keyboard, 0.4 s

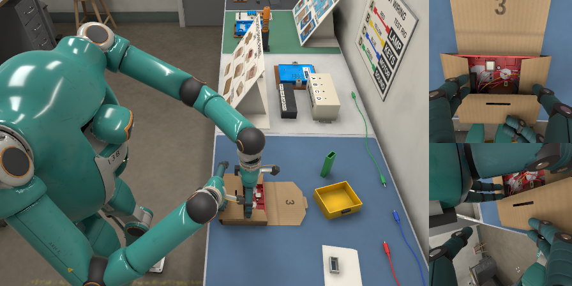R 2 793 605, 22 61 76, -13 79 -60, 95, tips 0 -57 146, 12 55 146, -12 55 147. L 77 838 591, 1 100 -1, -6 0 -100, 109, tips 0 64 145, 12 -62 147, -12 -61 147. Base. Camera 881, -2 72 70, 100 3 0

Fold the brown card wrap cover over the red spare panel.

R> a1 z9 index 0 1 -1 middle 0 1 0 L> a1 x2
